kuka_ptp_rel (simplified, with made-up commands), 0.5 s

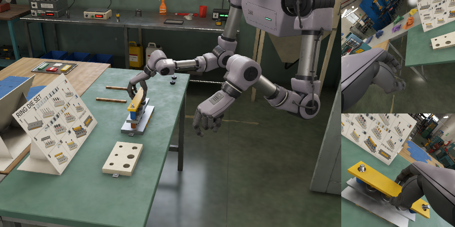R joints 2 6 90 -10 -57 35, 497 -346 137, 4 7 -100, 88 -48 0, 39, tips 15 16 125, 22 69 126, 5 69 125, -13 70 122, -32 64 109. L joints -1 13 129 10 -91 8, 439 311 313, 0 0 -100, -100 0 0, 36, tips 15 -21 124, 23 -72 125, 5 -72 126, -11 -40 66, -27 -37 59. Torso joints 673. Base. Camera 873 1113 869, -31 -82 -48, -94 35 2

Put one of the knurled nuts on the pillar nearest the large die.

R: PTP_REL {A1 -0.29, A2 0.94, A3 6.27, A4 1.44, A5 -5.92, A6 -1.03}
R: GRIP(55.8)
R: SET_thumb({thumb_x -0.1, thumb_y -6.8, thumb_z 0.2})
R: SET_index({index_x 1.3, index_y 10.8, index_z 0.0})
R: SET_middle({middle_x 0.0, middle_y 11.1, middle_z 0.0})
R: SET_ring({ring_x -1.3, ring_y 12.2, ring_z 0.1})
R: SET_little({little_x -3.6, little_y 17.0, little_z 0.1})
L: GRIP(36.2)
